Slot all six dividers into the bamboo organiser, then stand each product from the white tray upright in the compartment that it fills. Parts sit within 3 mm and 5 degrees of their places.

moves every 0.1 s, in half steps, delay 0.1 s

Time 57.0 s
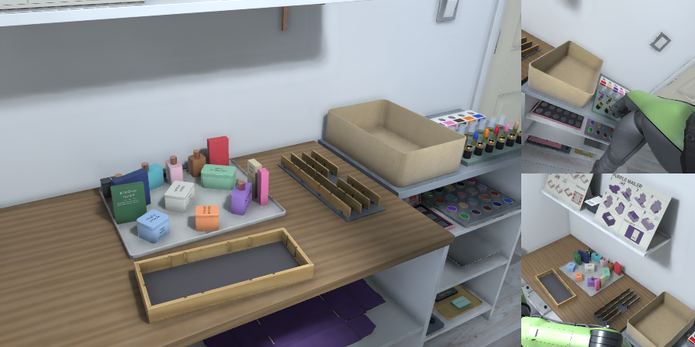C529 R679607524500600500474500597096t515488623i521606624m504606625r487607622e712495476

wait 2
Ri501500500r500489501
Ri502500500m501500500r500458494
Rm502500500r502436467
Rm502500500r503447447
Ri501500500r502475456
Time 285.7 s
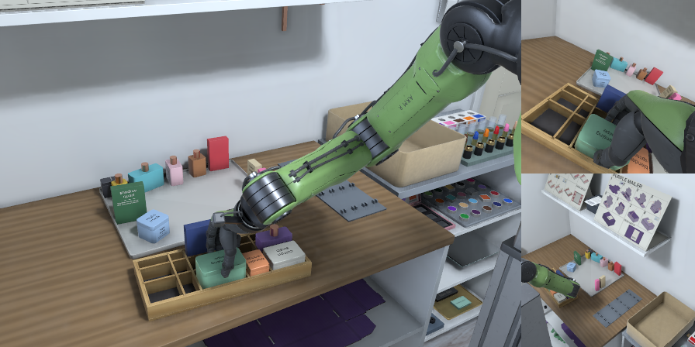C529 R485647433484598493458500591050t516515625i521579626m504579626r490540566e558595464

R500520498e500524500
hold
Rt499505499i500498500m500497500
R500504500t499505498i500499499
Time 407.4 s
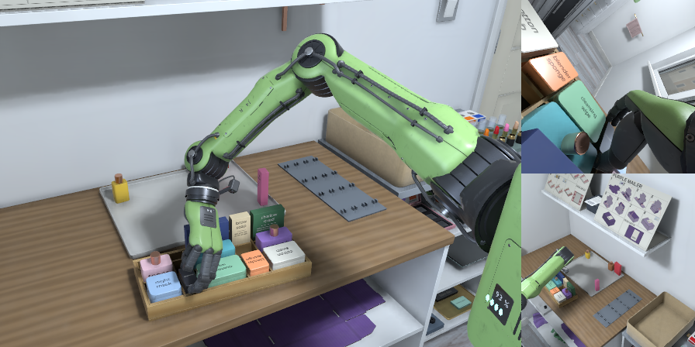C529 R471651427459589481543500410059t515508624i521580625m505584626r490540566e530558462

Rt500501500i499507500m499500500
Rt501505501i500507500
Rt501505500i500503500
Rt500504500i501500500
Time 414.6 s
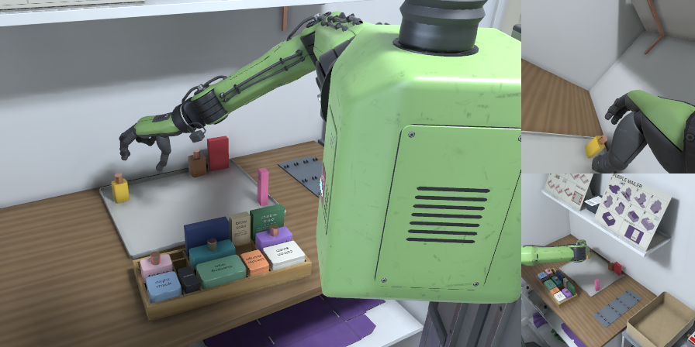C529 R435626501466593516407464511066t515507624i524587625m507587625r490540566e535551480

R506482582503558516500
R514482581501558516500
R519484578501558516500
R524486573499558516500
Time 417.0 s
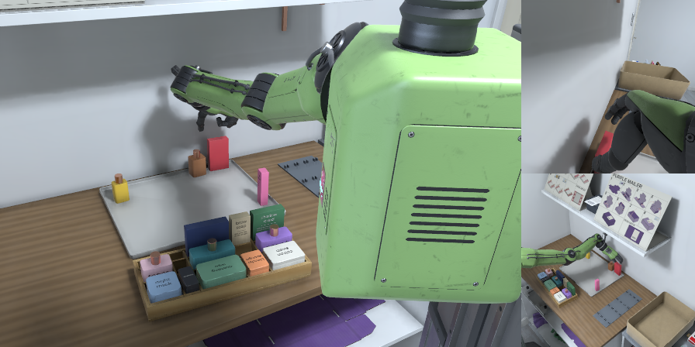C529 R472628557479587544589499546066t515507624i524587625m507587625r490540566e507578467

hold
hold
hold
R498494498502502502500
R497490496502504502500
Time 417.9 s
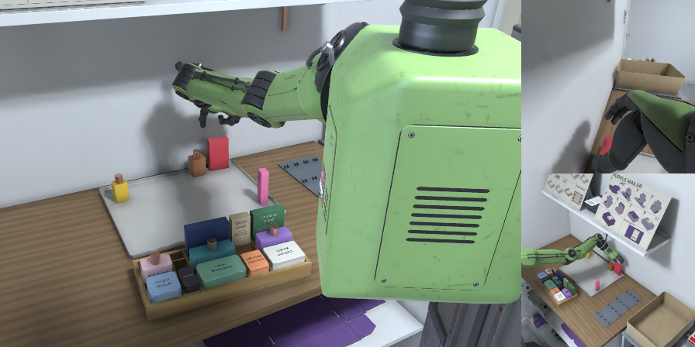C529 R473626558478586546591500542066t515507624i524587625m507587625r490540566e507577468

R500502500
R500510500e500510500
R500526498e500528500
R500542498e500542500
R498550500e500546498
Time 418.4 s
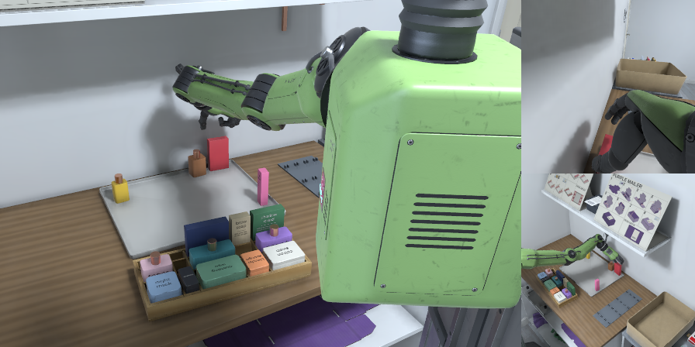C529 R473629558478586546591500542066t515507624i524587625m507587625r490540566e507579468

R500552500e500548498
R500546500e500546500
R500532500e500538502
hold
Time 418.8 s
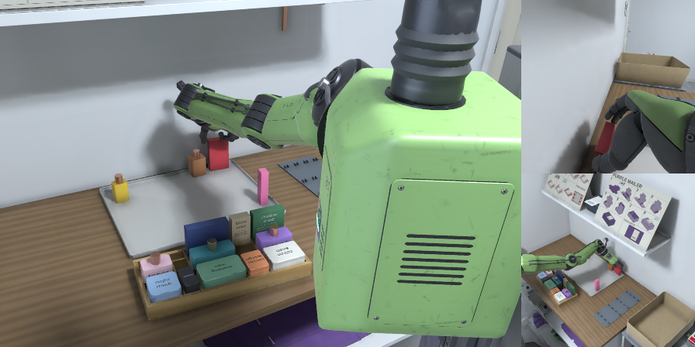C529 R473640558478586546591500542066t515507624i524587625m507587625r490540566e507590468

hold
hold
hold
hold
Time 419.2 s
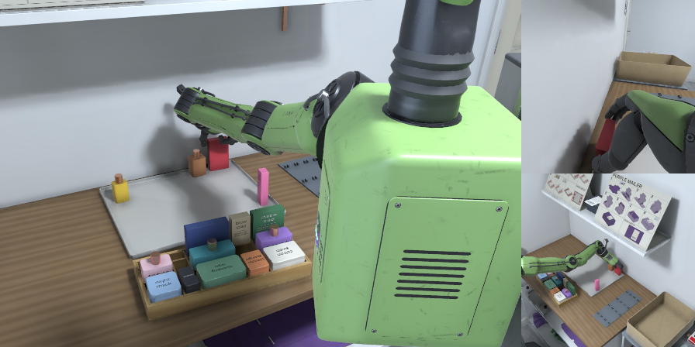C529 R473641558478586546591500542066t515507624i524587625m507587625r490540566e507592468

Rt501508500i497495500m498494500
hold
Ri498495500m498494500
Ri500496500
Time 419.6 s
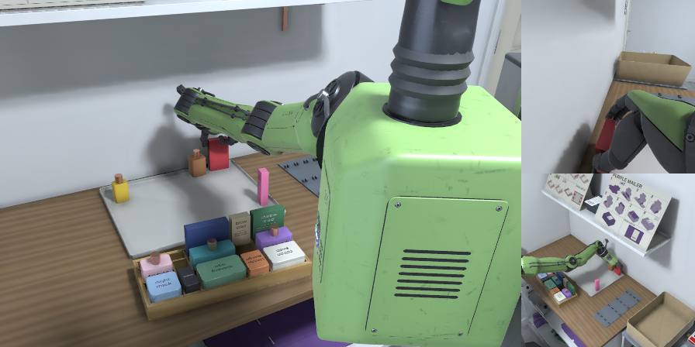C529 R473641558478586546591500542057t516512624i521584625m505583626r490540566e507592468

Rt501505500i500496500m498495499
Rt501508501m498494499
Rt501511500i500497501m498494499
Rt501512500m500494499
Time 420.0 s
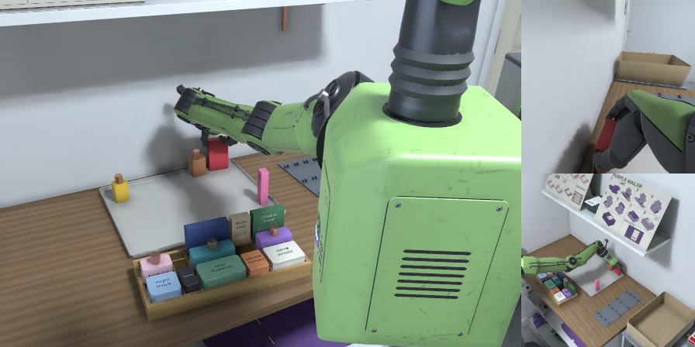C529 R473641558478586546591500542054t516512625i521582625m503581625r490540566e507592468

Rt500510500
Rt500509499i500495500m502494499
hold
hold
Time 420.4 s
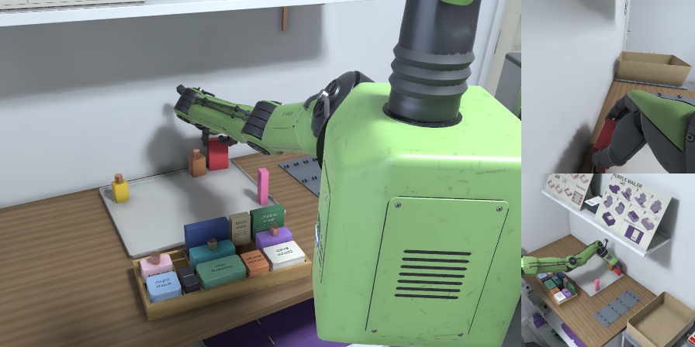C529 R473641558478586546591500542053t517513625i521582626m503581625r490540566e507592468

R500498500
R500486500e500486500
R500468500e500470500
R500452500e500458500
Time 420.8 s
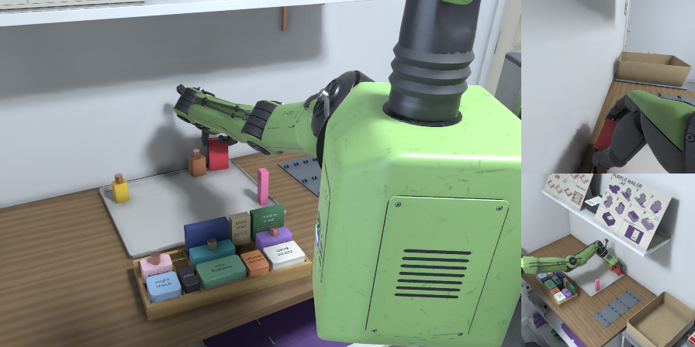C529 R473640558478586546591500542053t517513625i521581626m504581625r490540566e507591468

R500446498e500454502
R500448498e500454500
R502450498e500454500
R502454500e500456500
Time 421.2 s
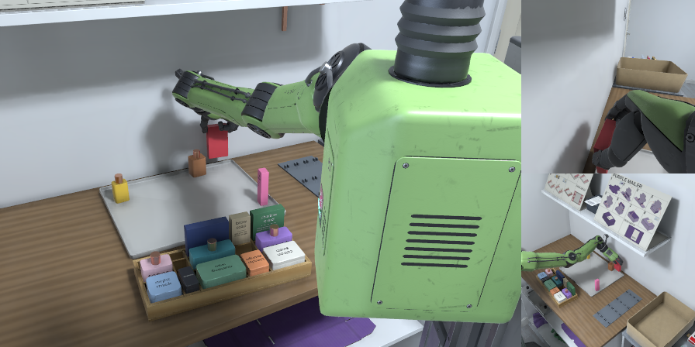C529 R473630558479586546591500542053t517513625i521581626m504581625r490540566e507581468

R502456500500500502500e500456500
R502456498e500456500
R500460498e500458498
R500472498e500466498
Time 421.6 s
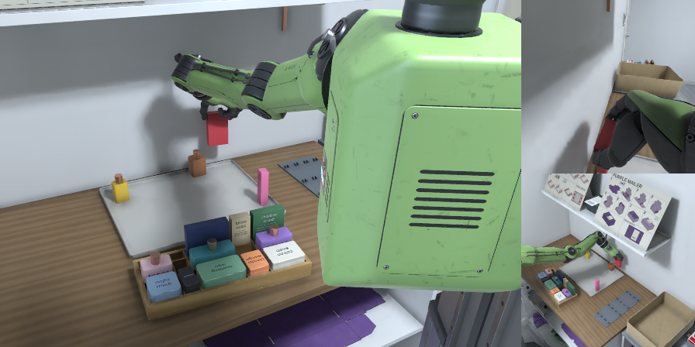C529 R473620558479586547591500541053t517513625i521581626m504581625r490540566e507571468

hold
hold
R500500500
hold
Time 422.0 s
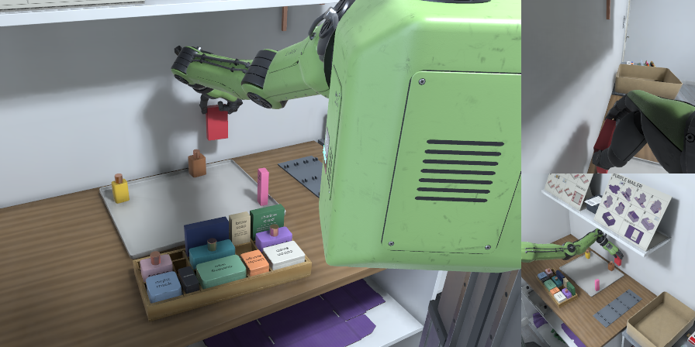C529 R473617558478586547591501542053t517513625i521581626m504581625r490540566e507567468

hold
R491498487499496496500
R482498473500492492500
R473500456501484485500
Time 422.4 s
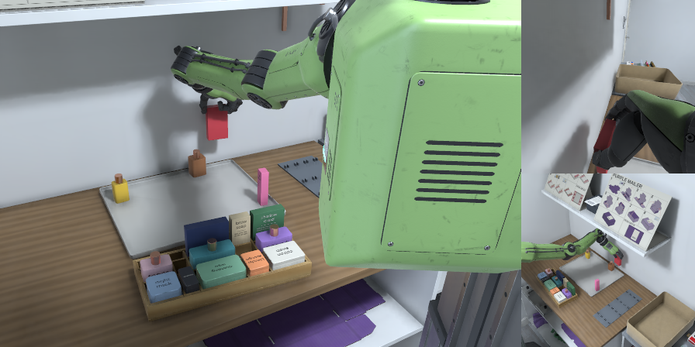C529 R473616557479586546591500542053t517513625i521581626m504581625r490540566e508568468

R469500445502476481500
R468496443508468480500
R470492453513460483500
R469488467518452486500
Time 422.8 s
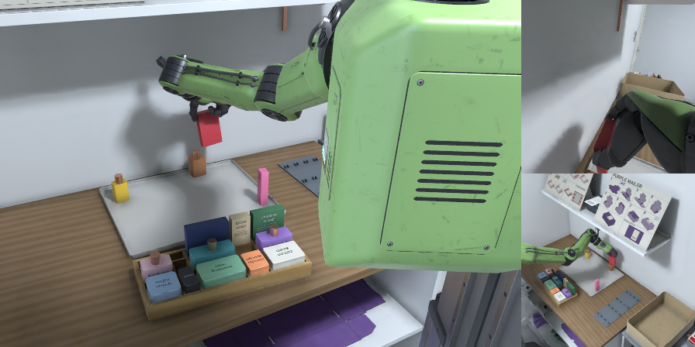C529 R467616547482587546582487556053t517513625i521581626m504581625r490540566e515574467

R465484478518448490500
R458484484517446495500
R454484483516444497500
R449486477514444497500
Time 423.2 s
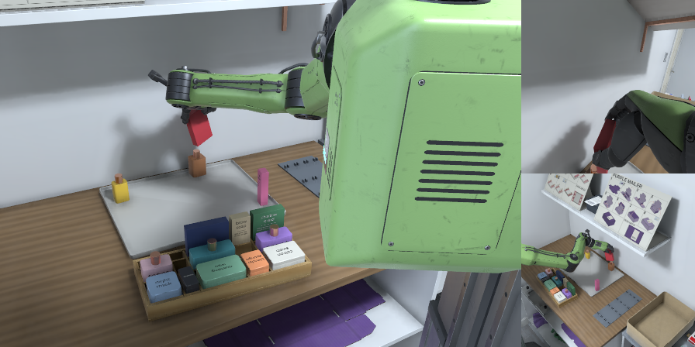C529 R459613541471582549555472579053t517513625i521581626m504581625r490540566e528573470

R448490472512444498500
R448494461507442496500
R448498453506442497500
R450504443501442496500
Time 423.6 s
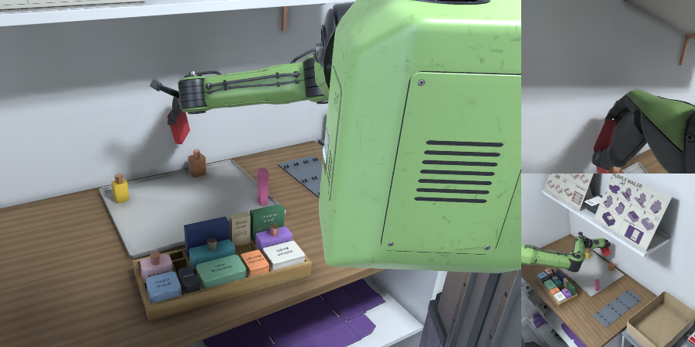C529 R448611535454579540518464591053t517513625i521581626m504581625r490540566e536566474

R453508436499442496500
R459510428497442494500
R464512421493442495500
R471516414491444494500
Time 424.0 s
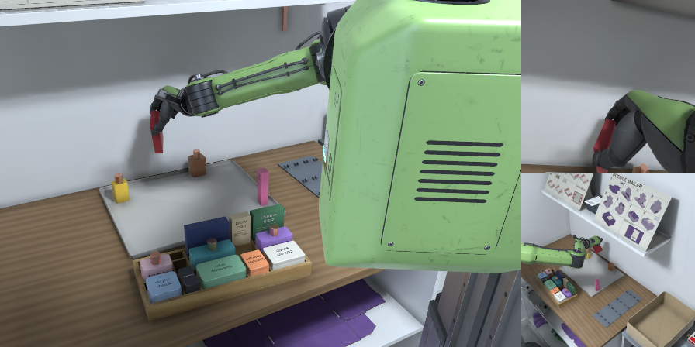C529 R438612521444581519478464590053t517512625i521581626m504580625r490540566e539557477

R481518412490444492500
R488516409488444492500
R494516405486444491500
R502514404484444491500
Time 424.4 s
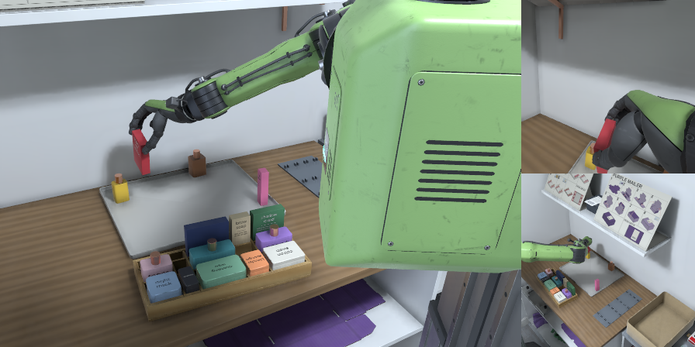C529 R434616501447584490441472576053t517512625i521581626m504580625r490540566e539549479

R510510404484444491500
R519504409482446491500
R525500411482446491500
R531492417482444491500
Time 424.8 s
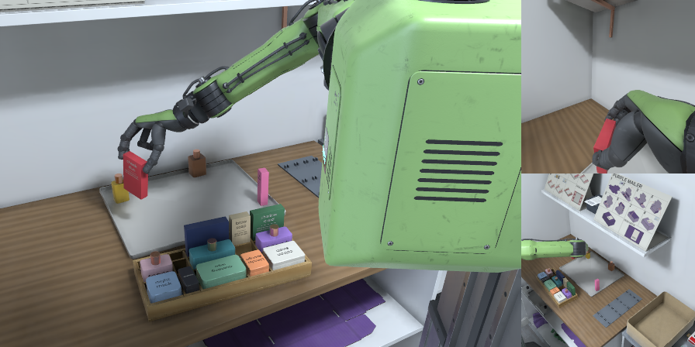C529 R436619480463584462414484548053t517512625i521581626m504580625r490540566e536542480

R534482422482444493500
R530470433485444497500
R526458444490444502500
R515446450499444504500
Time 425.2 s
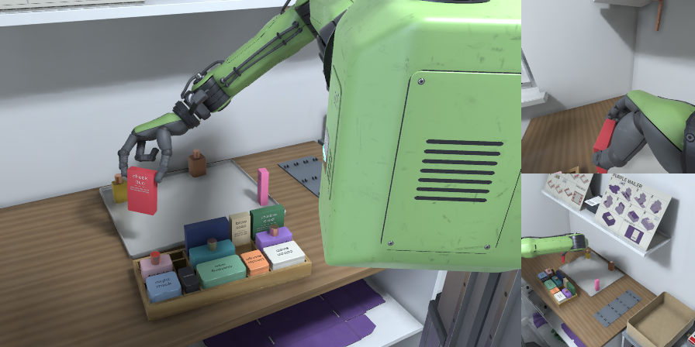C529 R444615463487580441401492512053t517512625i521581626m504580625r490540566e531535480

R502444449509444504500
R500462439516450499500
R507486429517456491500
R512500438514468489500
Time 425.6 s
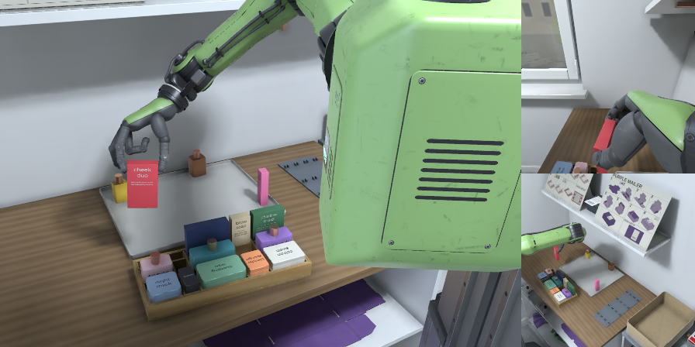C529 R447606451509583444404491472053t517512625i521581626m504580625r490540566e521524479

R512504457508478490500
R508502478
R505500493500496498500
hold
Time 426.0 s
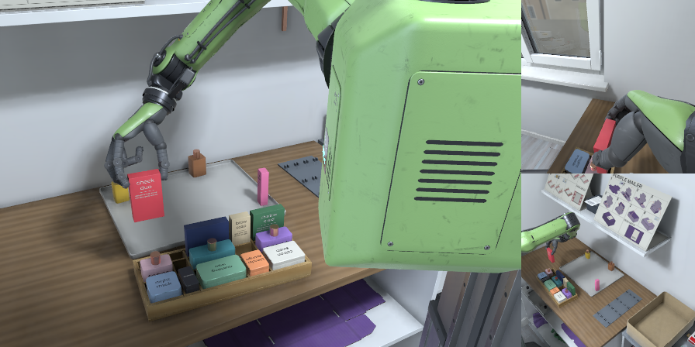C529 R450606442523585453410500455053t517512625i521581626m504580625r490540566e511517476

hold
hold
hold
R498504500
R498514500e500514500
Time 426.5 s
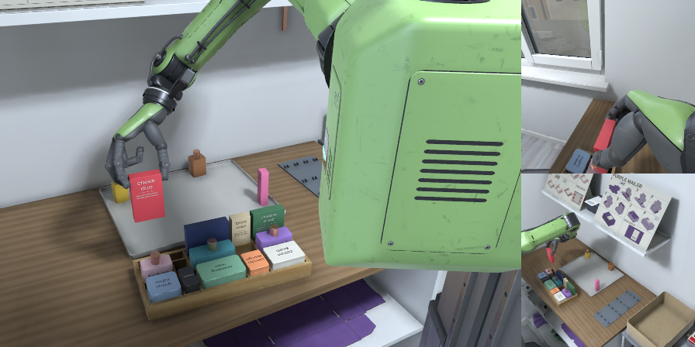C529 R450606442523585453411500455053t517512625i521581626m504580625r490540566e511517476

R498530500e500528500
R500544500e500540500
R500556498e500548500
R498558498e500548500
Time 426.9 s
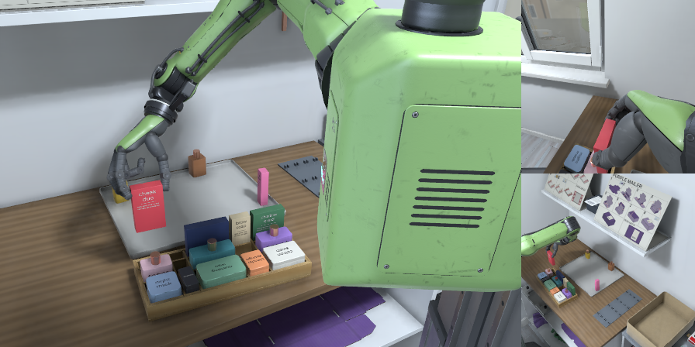C529 R450614442523585453411500455053t517512625i521581626m504580625r490540566e511523476

R498552500500500500500e500546500
R498548500e500546500
R498548498e500546500
R498548498e500544500
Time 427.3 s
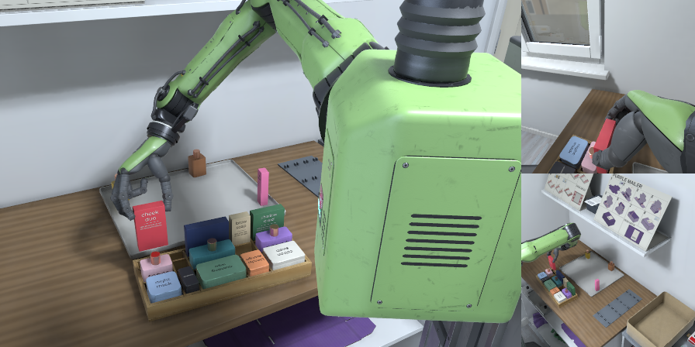C529 R450625442523586454410500456053t517512625i521581626m504580625r490540566e511533476

R496538501e500542500
R496524501e500532498
hold
hold
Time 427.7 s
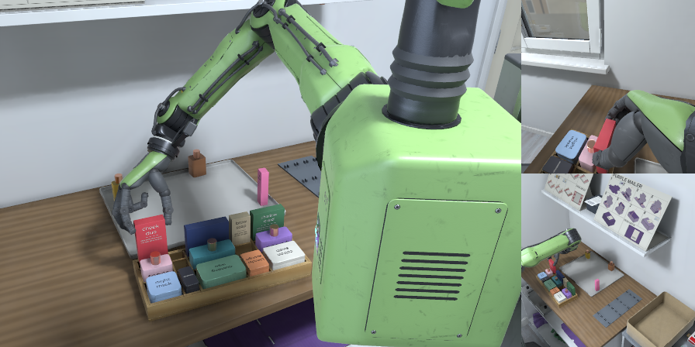C529 R450632442523585453411500455053t517512625i521581626m504580625r490540566e511542475

hold
hold
hold
R500502500
R502510500e500510500
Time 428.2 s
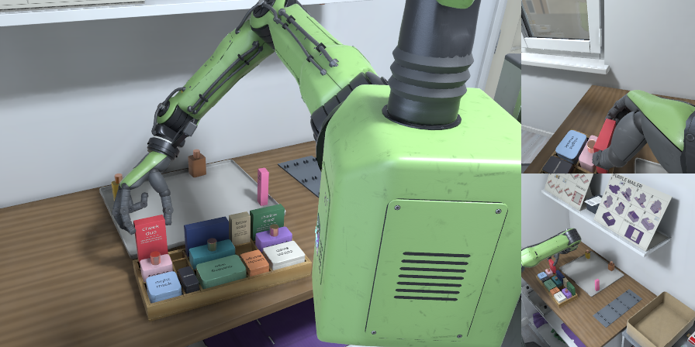C529 R450632442523585453411500455053t517512625i521581626m504580625r490540566e511542475

R502518498e500520500
R500518498e500520500
R498508500
hold
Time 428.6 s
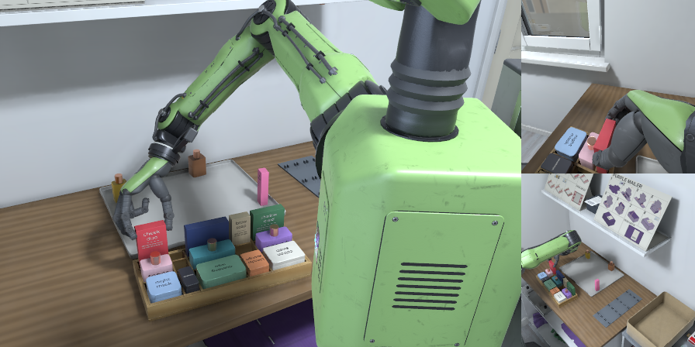C529 R450635442523585453411500455053t517512625i521581626m504580625r490540566e511545476

hold
hold
hold
R500502500
R500514500e500514500
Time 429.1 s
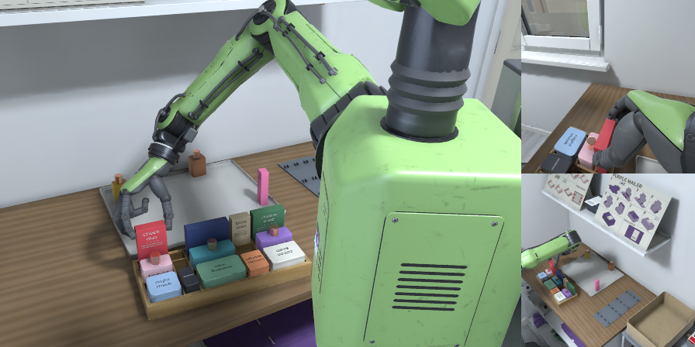C529 R450635442523585454411500455053t517512625i521581626m504580625r490540566e511545475

R500528498e500530500
R500532500e500534500
R498522500e500524500
hold
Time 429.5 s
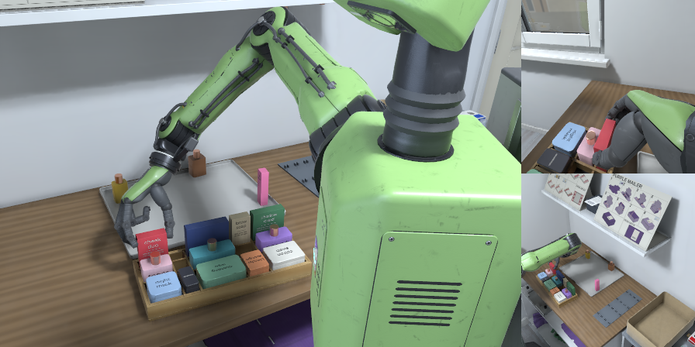C529 R450640442523585453411500455053t517512625i521581626m504580625r490540566e511550476

hold
hold
hold
hold
Rt497490499i500507500m500506500
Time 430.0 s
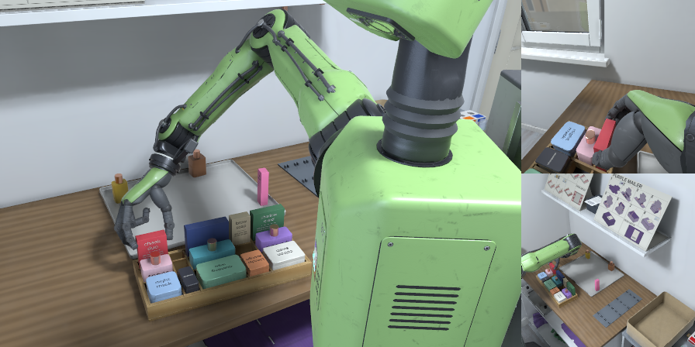C529 R450640442523585453411500455053t517512625i521581626m504580625r490540566e511551475

Rt497487499m500506501
Rm500507501
Rt499494499m500505500
Rt500503500m500502499
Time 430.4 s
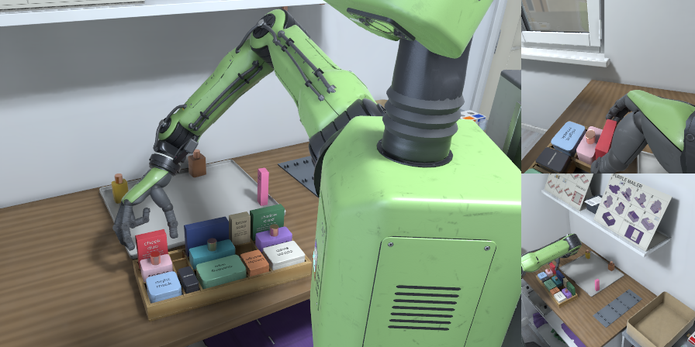C529 R450640442523585453411500455072t514501624i521588626m504587626r490540566e511551476

Rt500505500
Rt500505501
Rt500503500
Rt500502500i500500499
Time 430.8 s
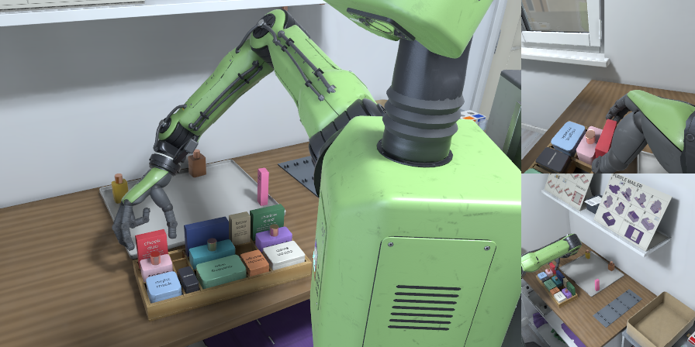C529 R450640442523585453411500455068t514505624i521588626m504588625r490540566e511551476

hold
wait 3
R500492500e500492500
R500478500e500478500
R500460500e500464500
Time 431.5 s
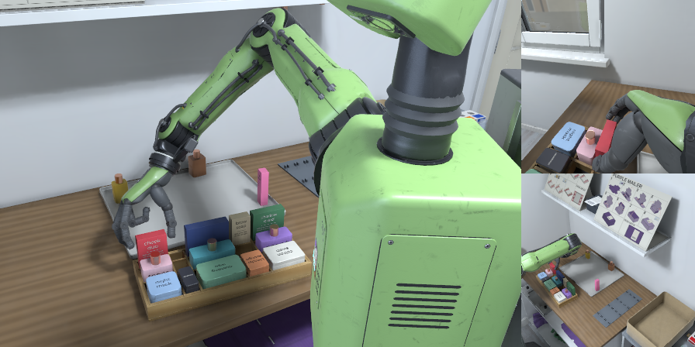C529 R450639442523585453411500455066t514507624i521588625m504588625r490540566e511550475

R502448498e500454500
R502444498e500452500
R502446500e500452500
R502448500e500454500
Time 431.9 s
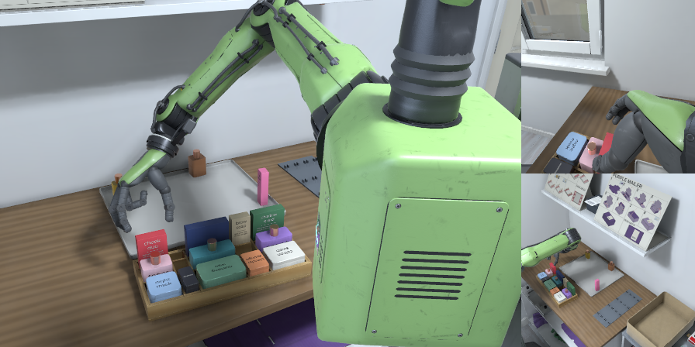C529 R450629442524585453411500455066t514507624i521588625m504588625r490540566e511541475

R504452499e500454500
R504456499e500456500
R504466499e500460502
R502480500e500476500
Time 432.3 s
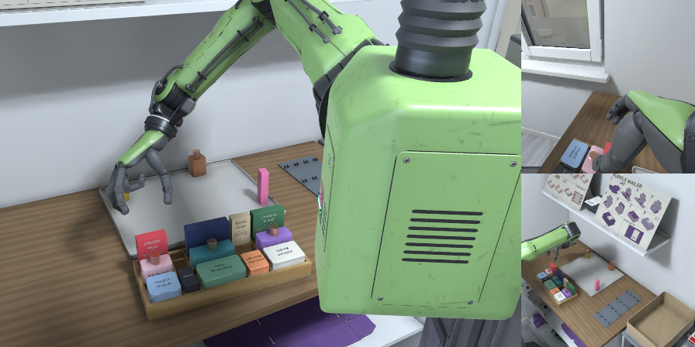C529 R450619442524585453411500455066t514507624i521588625m504588625r490540566e511531475

hold
hold
hold
hold
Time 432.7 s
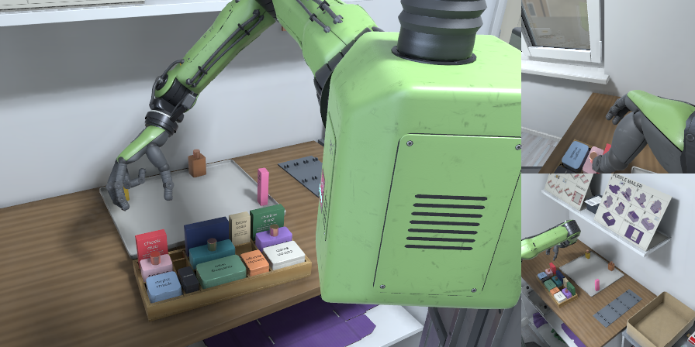C529 R450618442523585453411500455066t514507624i521588625m504588625r490540566e511528475

R494500509502504508500t501502500i502498500m502499500
R484502523504508520500t501510500i502490500m502490500
R473506540508514531500t501512500i502488500m502488500
R468508553512520538500t500512500i501488500m501488500
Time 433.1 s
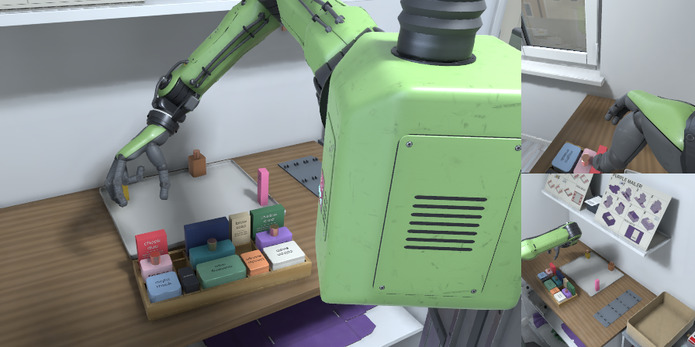C529 R447618445513588454409492459056t515511624i523583625m506583625r490540566e514530477

R466514564515526544500t500510500i500489500m500488500
R466518566517528546500t500501500i500499500m500499500
R470524563519530545500t500506499i500497500m500497499r500500498
R471530561521532543500t500503500i500497500m500497500r499500500
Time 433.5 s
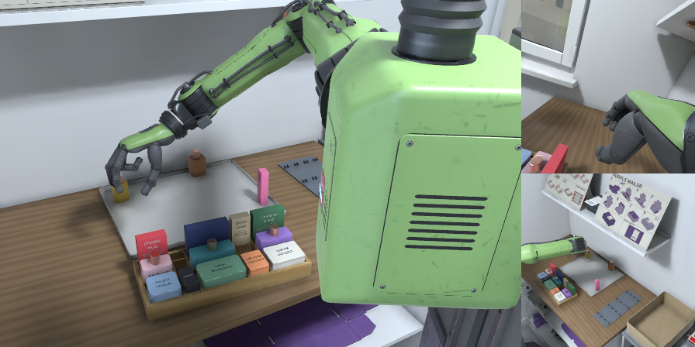C529 R438621459477591465409467474037t515521624i523573625m506573625r490540566e528543480

R469532561523538536500r500500501
R463530562524542530500i500499500m500499500r500500501
R458522565525546524500t500508499i500496500m500497499r500500498
R453518570526550517500t500502500i500499500m500498500r500500499
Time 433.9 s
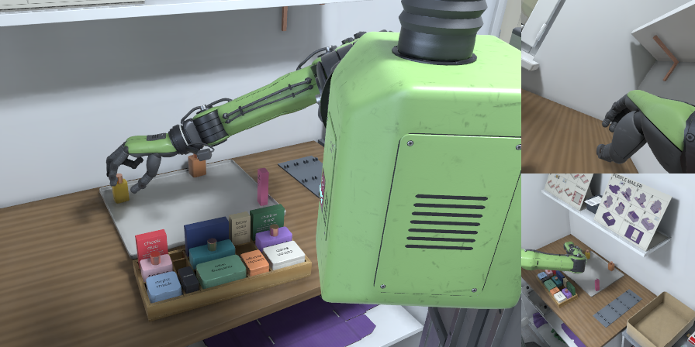C529 R430627473448585491415447491030t515525624i523569625m506569625r490540566e540566477

R454514576522552510500t500506498i500496499m500495499r500500498
R454512578519554502500t500496501i500501500m500501501r500500501
R456512576515556495500
R459514573512556487500
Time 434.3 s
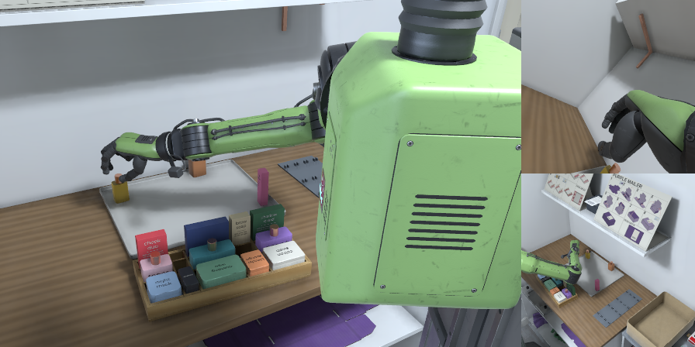C529 R421630490447581524419443515024t515528624i524567625m506567625r490540565e538587469

R464514566506552478500t500498500m500501500r500500501
R467512559501548473500
R471510550496542468500
R478510545491536465500
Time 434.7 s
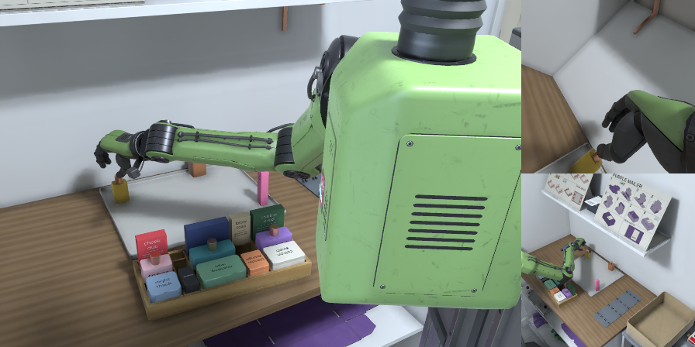C529 R414635503473587541421455542029t515525624i524568625m506569625r490540566e522600458

R487508539487530464500
R494508534484524462500
R501506526482518463500
R506506519483512467500
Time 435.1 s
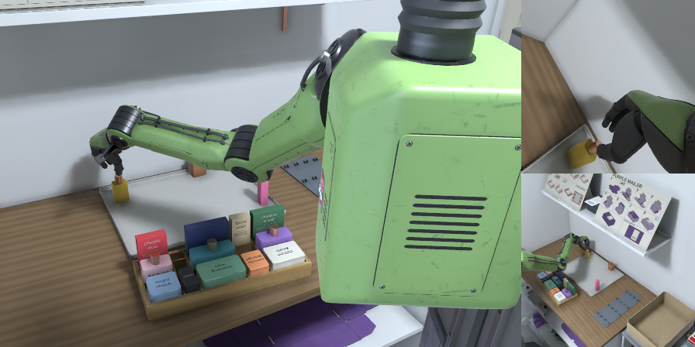C529 R412638510506593535423482561029t515525624i524568625m506569625r490540566e500598451

R506504511485506476500
R507502505491504483500
hold
R502498500500500498500
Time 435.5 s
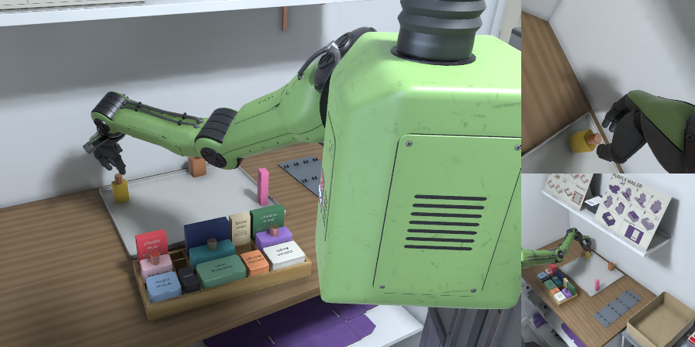C529 R414639512522594526425500566029t515525624i524568625m506569625r490540566e487589449

hold
R500498500500500500500
R500502500
R500510500e500510500
R500524500e500524500
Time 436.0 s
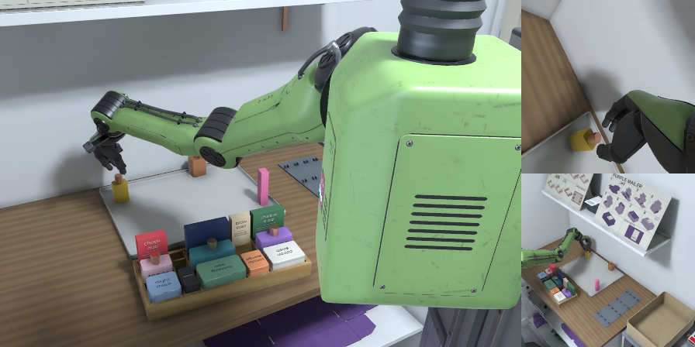C529 R414639512523594526424500566029t515525624i524568625m506569625r490540566e487589449

R500534500e500536500
R500530500e500532500
R500516498e500518500
hold
